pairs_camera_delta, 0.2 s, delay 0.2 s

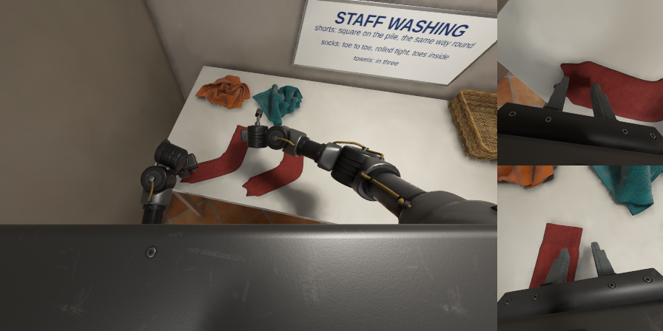R 20 -141 851, -5 -20 98, 100 -8 4, 38. L -250 24 778, -8 25 97, 93 -34 16, 38. Base. Head 0 63. Camera 740, 0 -45 -89

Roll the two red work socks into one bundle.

R: position x=-43 y=-34 z=+20 rotation rx=+1.1 ry=-0.9 rz=-1.3 | L: position x=+2 y=-5 z=+2 rotation rx=+3.2 ry=+0.2 rz=+3.5 | base forward=+0 left=+0 turn_left=+0.0 | head pan=-0.1 tilt=+0.0
